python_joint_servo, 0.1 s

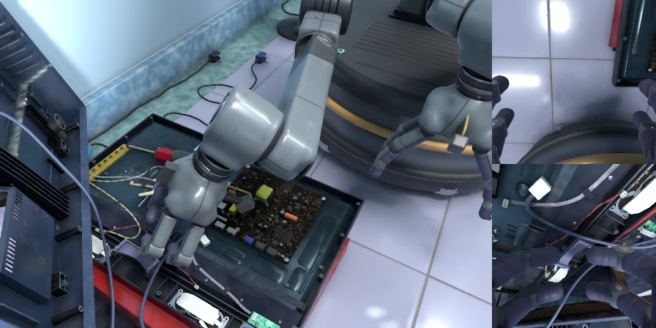R joints 18 -3 -15 72 -27 -79 -14, 711 -257 131, 31 -41 -86, 83 55 4, 26, tips 23 -22 156, 22 23 156, -22 22 156, -22 -22 156. L joints -10 2 -30 123 -3 -113 118, 421 96 203, 0 0 -100, 0 -100 0, 151, tips 22 88 176, 22 -88 176, -22 -88 176, -22 88 176. Torso joints 74. Camera 975 55 666, -63 -36 -69, -51 86 2
right.servo_j([0.306, -0.054, -0.270, 1.260, -0.476, -1.378, -0.252])
right.gripper.move(0.026)
right.move_thumb(0.023, -0.022, 0.156)
right.move_index(0.022, 0.023, 0.156)
right.move_middle(-0.022, 0.022, 0.156)
right.move_ring(-0.022, -0.022, 0.156)
left.servo_j([-0.174, 0.036, -0.523, 2.144, -0.061, -1.975, 2.067])
left.gripper.move(0.151)
left.move_thumb(0.022, 0.088, 0.176)
left.move_index(0.022, -0.088, 0.176)
left.move_middle(-0.022, -0.088, 0.176)
left.move_ring(-0.022, 0.088, 0.176)
torso.move(0.074)

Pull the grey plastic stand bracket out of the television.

right.servo_j([0.375, -0.078, -0.271, 1.115, -0.572, -1.396, -0.042])
right.move_thumb(0.023, -0.023, 0.156)
